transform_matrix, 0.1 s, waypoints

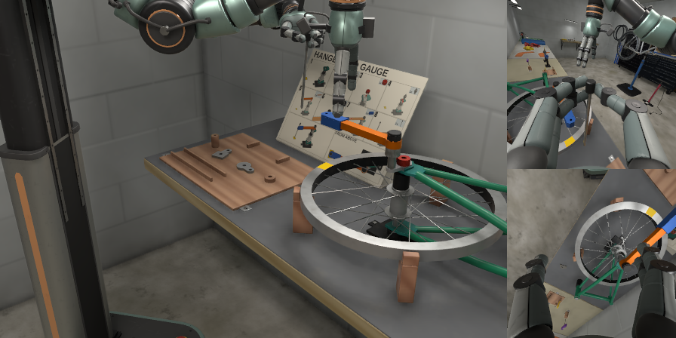R 619 -136 1159, 0 0 -100, 0 100 0, 126, tips 0 -75 146, 12 74 147, -12 74 147. L 515 134 1195, 32 -94 -9, -94 -33 10, 5, tips 0 11 145, 12 -13 147, -12 -11 146. Base. Camera 687 -1057 1461, -22 87 -44, 97 23 -2
right matrix: -1.000 0.001 -0.002 0.619 0.001 1.000 -0.002 -0.136 0.002 -0.002 -1.000 1.159; gripper: 0.126; thumb: 0.000 -0.075 0.146; index: 0.012 0.074 0.147; middle: -0.012 0.074 0.147
left matrix: 0.124 -0.939 0.321 0.515 -0.057 -0.330 -0.942 0.134 0.991 0.099 -0.095 1.195; gripper: 0.005; thumb: 0.000 0.011 0.145; index: 0.012 -0.013 0.147; middle: -0.012 -0.011 0.146
base: 0.000 0.000 0.000

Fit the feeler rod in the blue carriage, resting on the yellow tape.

right matrix: -1.000 0.001 -0.002 0.619 0.001 1.000 -0.001 -0.136 0.002 -0.001 -1.000 1.160
left matrix: 0.039 -0.940 0.339 0.565 -0.079 -0.341 -0.937 0.093 0.996 0.010 -0.087 1.210; gripper: 0.000; thumb: 0.000 -0.003 0.139; index: 0.012 0.000 0.142; middle: -0.012 0.001 0.142
base: 0.000 -0.001 0.000
